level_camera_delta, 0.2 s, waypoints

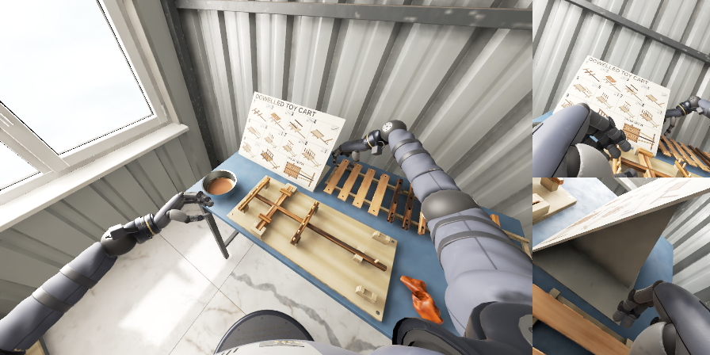R 333 521 572, 0 100 0, -82 0 58, 40, tips 15 19 124, 23 74 125, 7 74 125, -10 41 66, -22 39 59. L -174 446 293, 95 32 4, -9 38 -92, 20, tips 15 -29 124, 21 -64 126, 4 -64 125, -12 -65 122, -28 -67 110. Base. Camera 580, 0 73 69, 100 0 0

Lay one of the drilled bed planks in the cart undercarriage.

R500510500500500500501t500501500i500500500m500500500r500500500l500500500 L500500500500500500501t500501501i500500500m500500500r500500500l500500500 B500500500
